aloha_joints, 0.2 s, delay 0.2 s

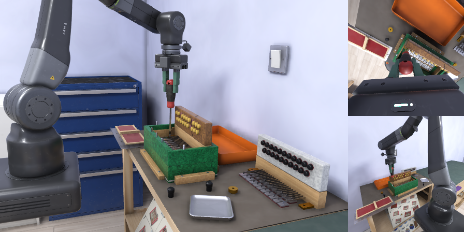R joints -25 24 86 0 69 -11, 498 130 230, 0 1 -100, 58 -81 0, 31. Torso joints 487. Base. Camera 161 -893 387, 32 92 -23, 95 -32 1
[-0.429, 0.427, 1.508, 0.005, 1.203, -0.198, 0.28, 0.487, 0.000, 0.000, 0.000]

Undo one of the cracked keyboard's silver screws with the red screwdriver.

[-0.431, 0.434, 1.505, 0.002, 1.204, -1.070, 0.00, 0.487, 0.000, 0.000, 0.000]
